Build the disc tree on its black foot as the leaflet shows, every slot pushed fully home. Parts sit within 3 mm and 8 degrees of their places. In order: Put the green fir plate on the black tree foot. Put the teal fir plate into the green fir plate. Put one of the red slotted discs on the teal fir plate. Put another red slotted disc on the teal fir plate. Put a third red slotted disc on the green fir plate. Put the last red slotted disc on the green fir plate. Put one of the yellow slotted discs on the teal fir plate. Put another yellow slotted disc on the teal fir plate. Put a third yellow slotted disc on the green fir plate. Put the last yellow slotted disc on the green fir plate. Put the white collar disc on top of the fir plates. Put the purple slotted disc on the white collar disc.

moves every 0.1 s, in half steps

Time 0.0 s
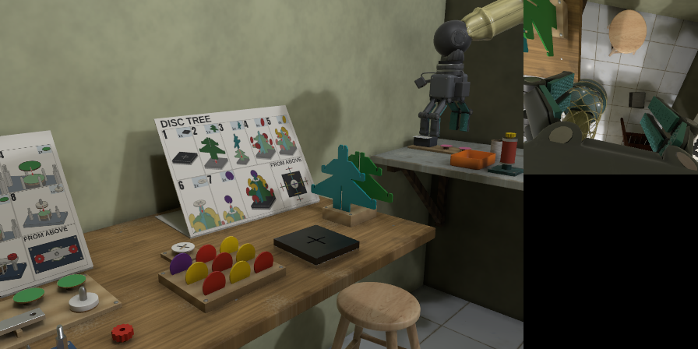C515 R616550538500600501582499557112e727448529

R499500498500500500460
R479498497500498500460
R446498495500498500460
R409498493500494500460e411490510
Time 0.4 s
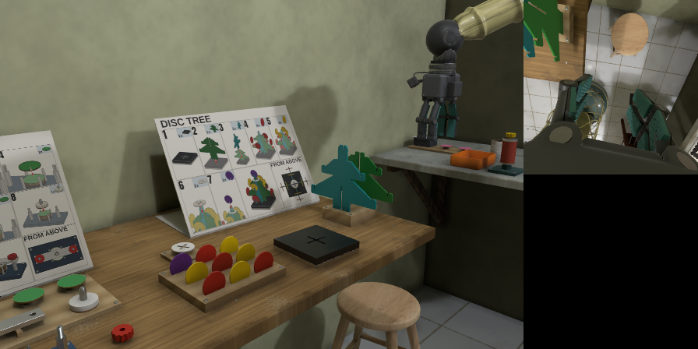C515 R608550537500600501581499558065e721447529

R384496490500492500460e388496516
R374496489500490500472e377500513
R371496489498488501500e377504509
R368496488499488503500e379510505
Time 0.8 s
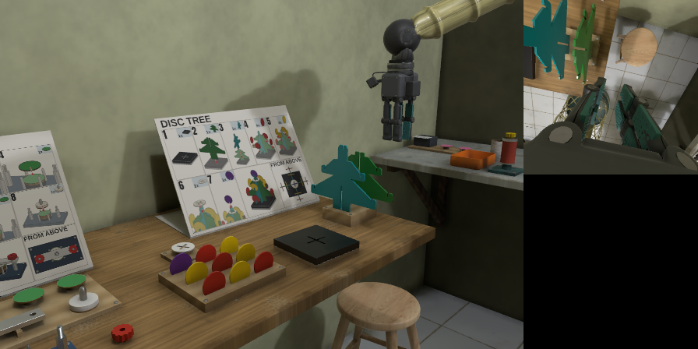C515 R581549535501600500576499564027e696446531

R371496489499490503500e384514502
R396504491501492502500e405518500
R432514494501494502500
R465516497
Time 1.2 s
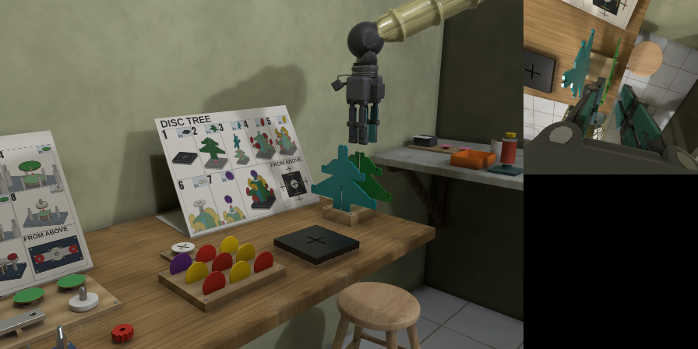C515 R562551533501600500573499569028e675450531

hold
hold
hold
hold
hold
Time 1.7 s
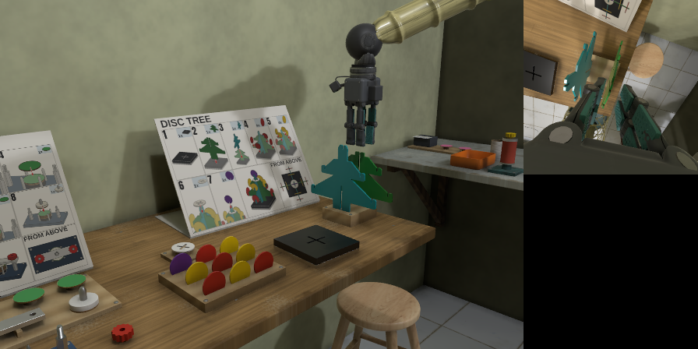C515 R561552533500600500573500569028e673450531

hold
hold
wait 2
R500526500
R500554500
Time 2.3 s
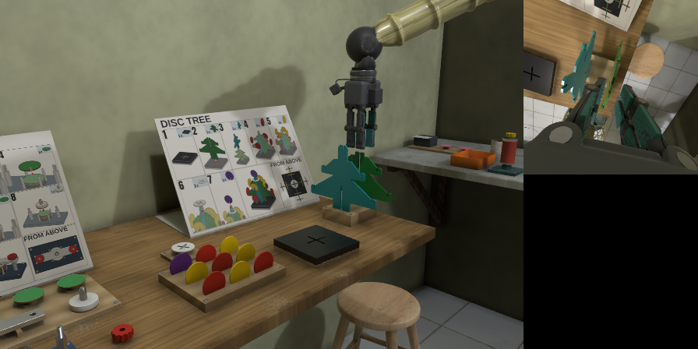C515 R561555533500600500573500569028e673450531

R497564499e482522516
R497554499
R501532497
hold
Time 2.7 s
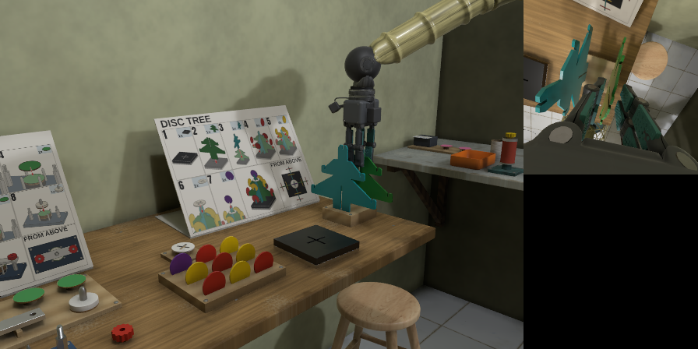C515 R561565533500600500573500569028e669454534

hold
hold
R500500500498500501472
hold
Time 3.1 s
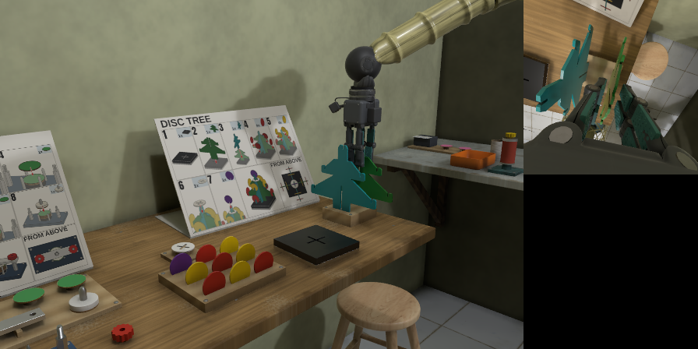C515 R561565533500600500573501569018e670454534

hold
R500498500
R500494500
R500468500
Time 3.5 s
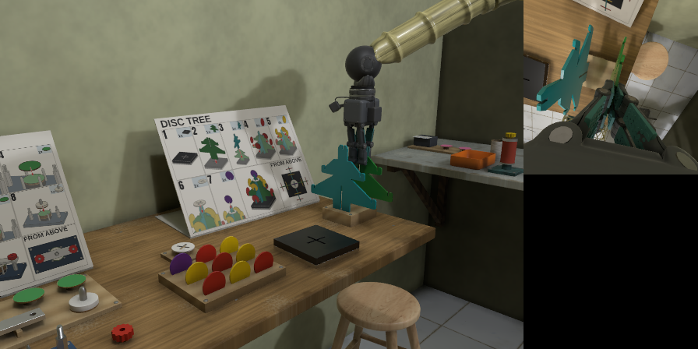C515 R561564533500600500573501569003e670454534

R500436500
R499406498e524472482
R500392500e527472480
R500388500e526472478
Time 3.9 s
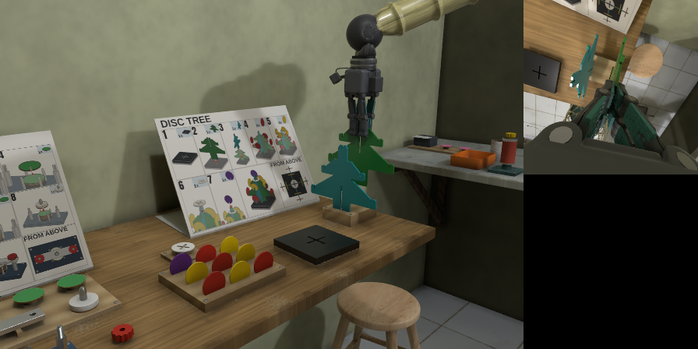C515 R561543533499600500573501569003e675449530

R500388500e522472476
R497388495500498500500e515472476
R491392487502492499500e508476476
R479408464502476499500
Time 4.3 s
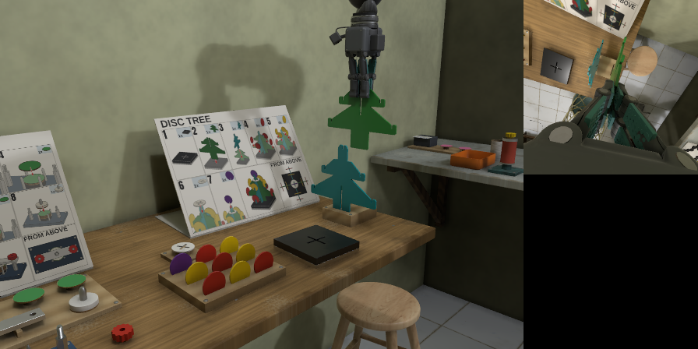C515 R560520531499600500570500572003e679443525

R463430440500460500500
R450468420500448500500
R444506410500440500500e443514501
R443532409500434500500e437526510
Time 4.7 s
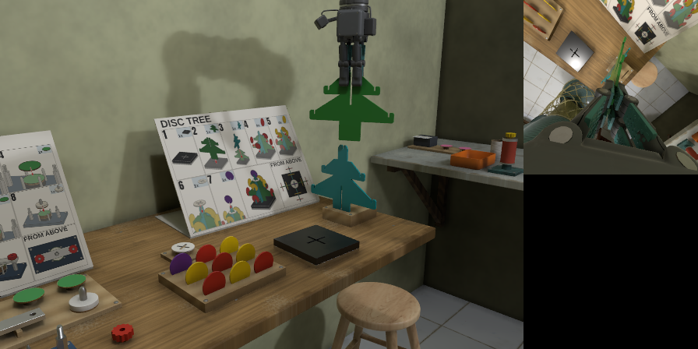C515 R550515514500600501536499593003e671442522

R446542411498432501500e436532511
R448544410498430501500e434534509
R448544410498428501500e430536505
R446546411498430501500e427536502
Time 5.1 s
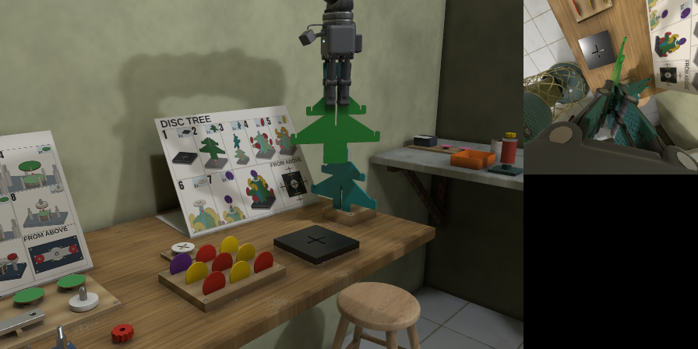C515 R538525494500600500483500599003e656449524

R449550414498434501500e426540500
R455562424499442503500e429542501
R463578436501448502500e435546502
R473594455500460500500e445548507
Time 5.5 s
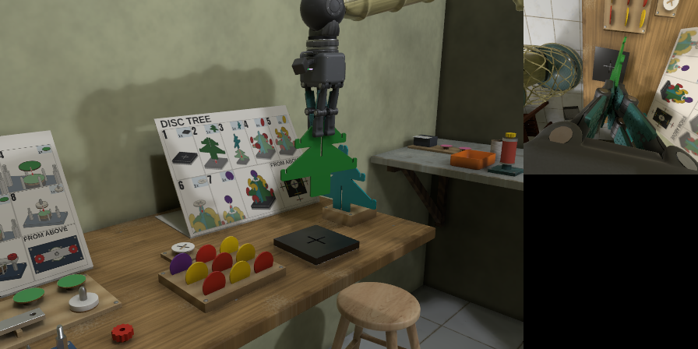C515 R529539479500600500444500583003e640458523

R484600472498474501500e458546513
R492586488498488501500e474536515
R501562497e485524510
R502534499
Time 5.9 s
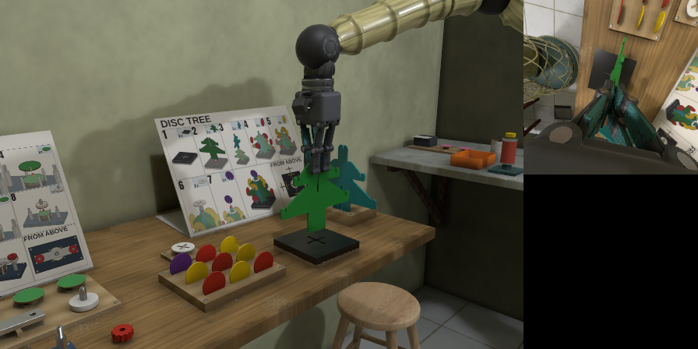C515 R528556476500600500437501578003e633466525

hold
hold
hold
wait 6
R498502501
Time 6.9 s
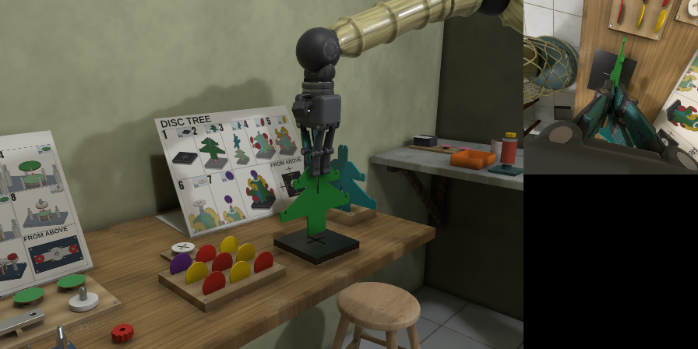C515 R528557476500600500438500578003e633466525

R498504501
R498508501
R499508498
R501510497
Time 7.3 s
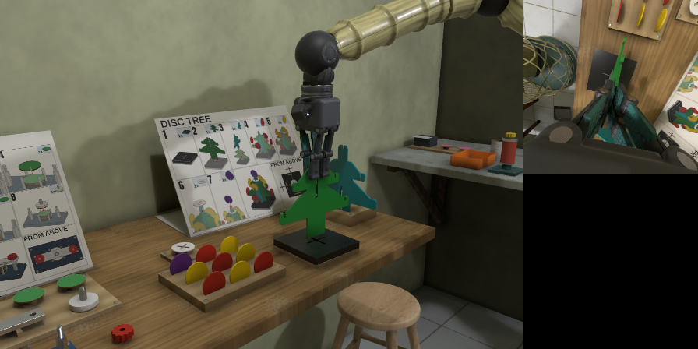C515 R527558476500600500438500578003e632467526

R500510500
R500510500
R500510500
R500510500
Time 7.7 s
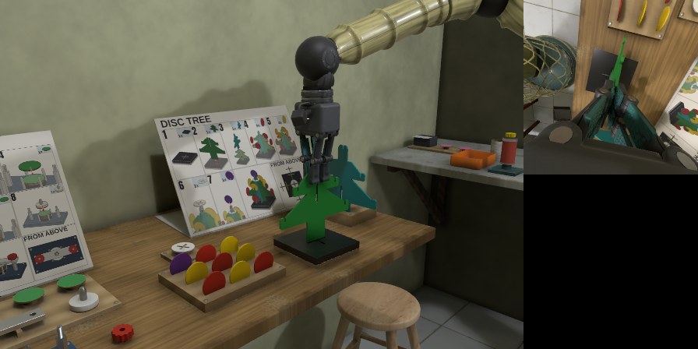C515 R527561476500600500438500578003e632468526

R500510500
R500514500
R500500500
hold
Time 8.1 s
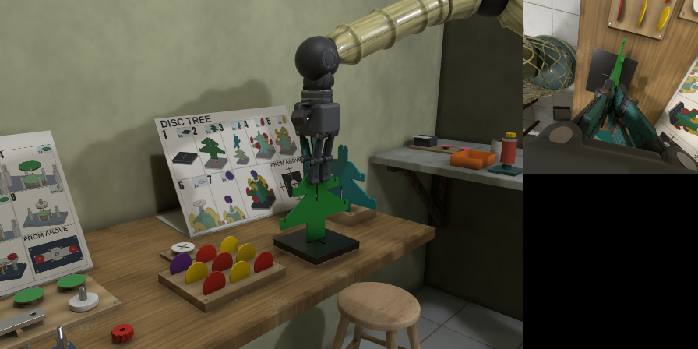C515 R527561476500600500438500578003e632467525

hold
hold
hold
hold
R502496499
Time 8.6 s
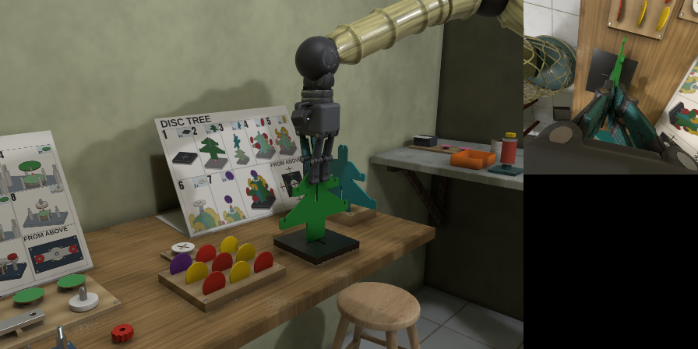C515 R527561476500600500438500578003e632467525

R502494499
hold
hold
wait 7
R499500498500498500500
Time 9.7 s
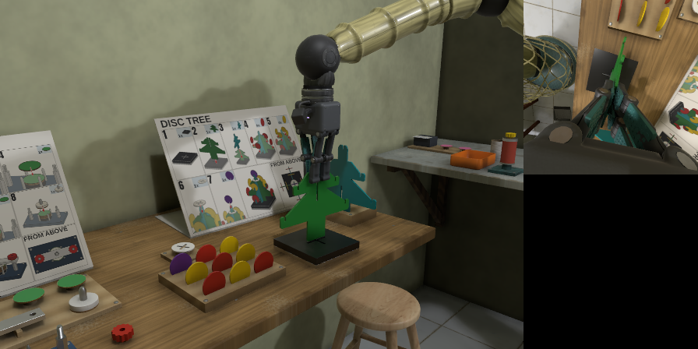C515 R528560476500600500438500578003e632467525

R499504498
R500508500
R500510500
R500510500
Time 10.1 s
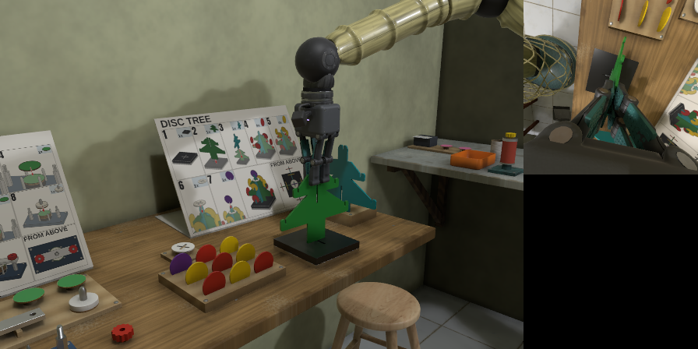C515 R527561476500600500437501578003e631468525

R500510500
R500510500501500502500
R500510500
R500510500
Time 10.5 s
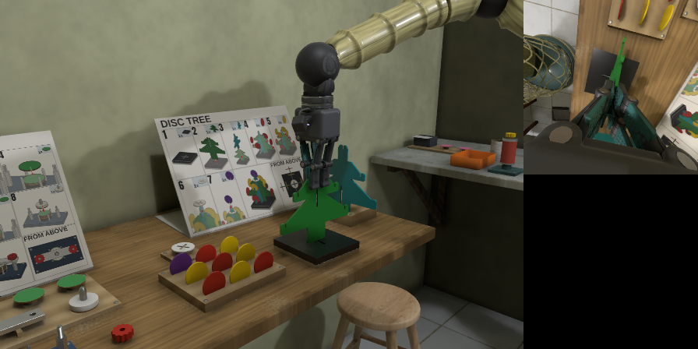C515 R527564476500600500437500578003e631468525

R500510500
R500510500
R500500500
hold
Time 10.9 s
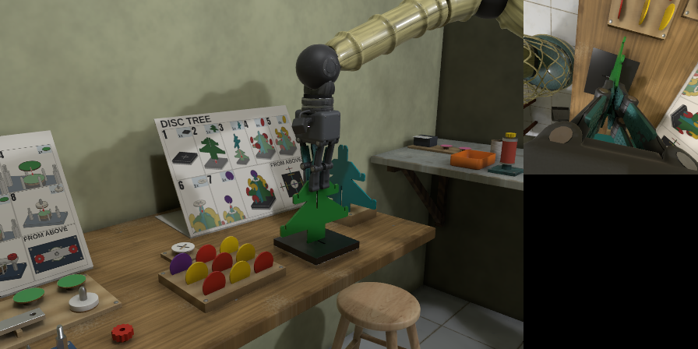C515 R527564476500600500437500578003e631468525

hold
hold
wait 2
R500500500500500500522
hold
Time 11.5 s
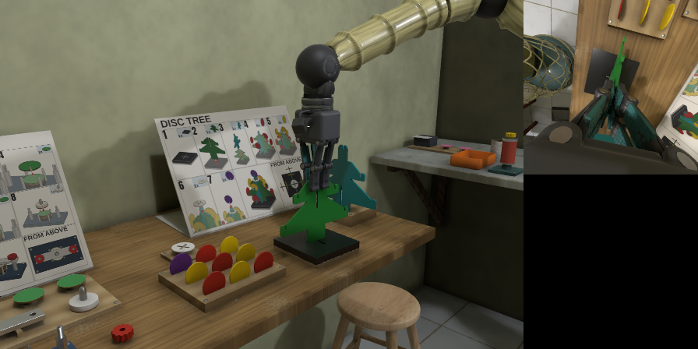C515 R527564476500600500437500578006e631468525

hold
hold
R501486497
R499456498
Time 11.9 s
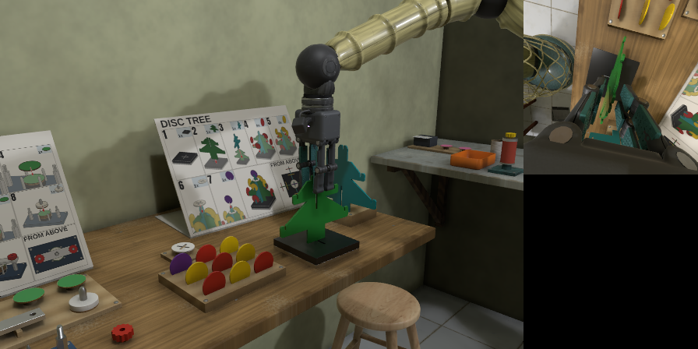C515 R527563476500600500437500578028e631468525

R501422502500502500500e522472493
R505394508500508500500e532462491
R511390524500524500500e543454489
R522408548500548500500e554450491
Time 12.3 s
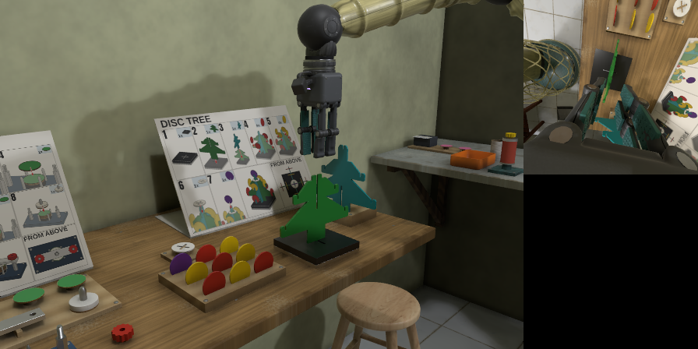C515 R529543479499600500444500583028e638460523

R532438567499566498500e560454497
R537468579499574498500e558462498
R537486579501576497500e553468497
R535492572501574497500e547470495
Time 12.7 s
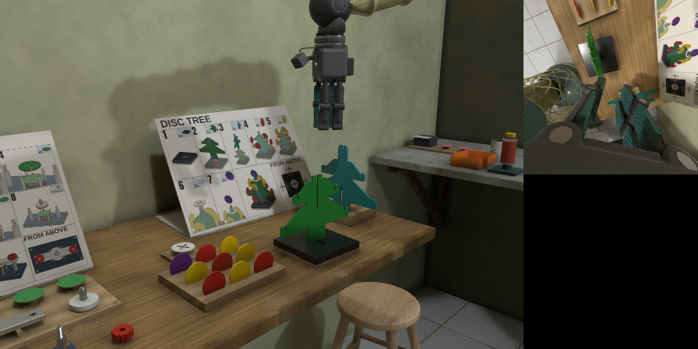C515 R536535494500600500493500600028e650451523

R534492574500574500500e543470493
R535494575502574499500e542472491
R539502577502574499500e539476491
R537526579500574500500e531484496
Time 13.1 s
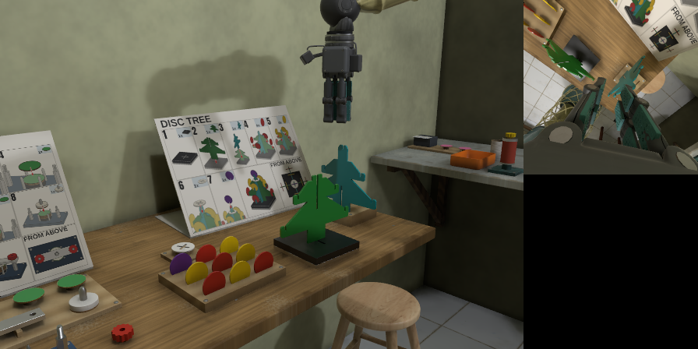C515 R544534511500600500547500588028e660445521

R533556569499564498500e517496503
R521592543501538497500e493512512
R507608517502516499500e477524515
R499592503e474524512
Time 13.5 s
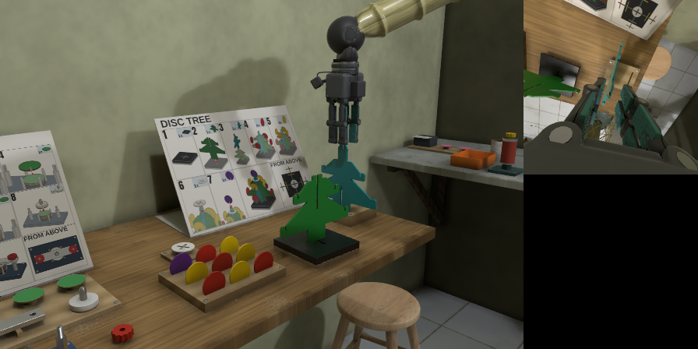C515 R548551521500600499573500569028e660448524

R499558498e481516508
R503526498
R501506497
hold
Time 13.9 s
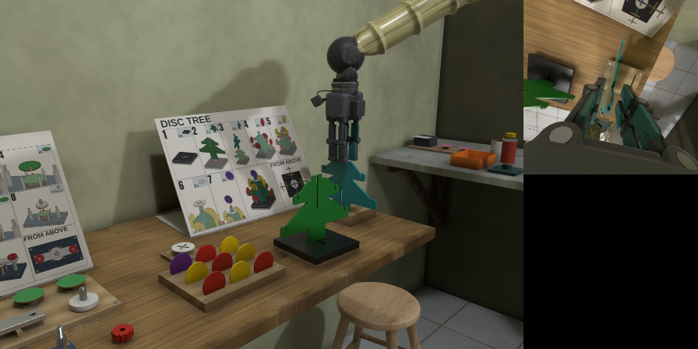C515 R548559521500600500573500569028e657450525

hold
hold
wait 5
R500500500500502500472
hold
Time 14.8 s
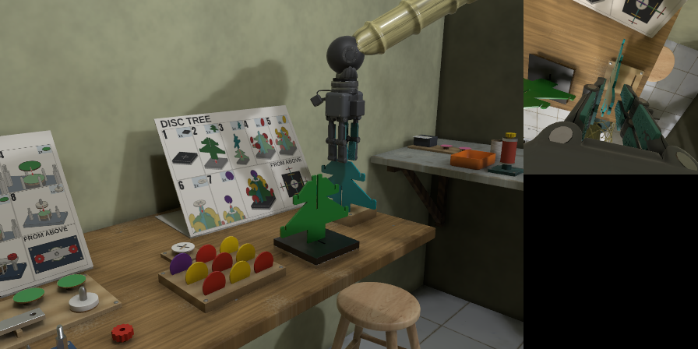C515 R548559521500600500573500569026e657450525

R500500500500500500500
hold
R500498500
R500476500
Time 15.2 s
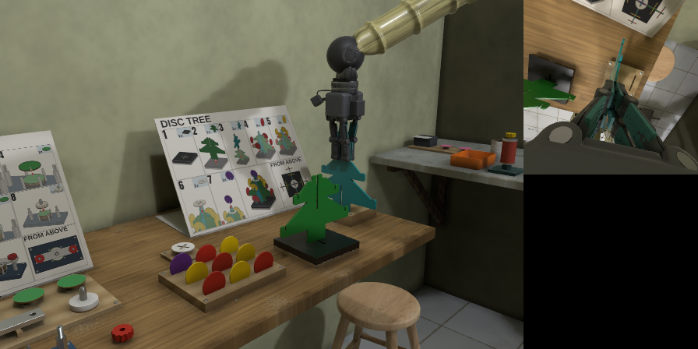C515 R548559521500600500573500569003e657450525

R500444500
R501414497e527476487
R501396497e531474485
R496390493e523470477
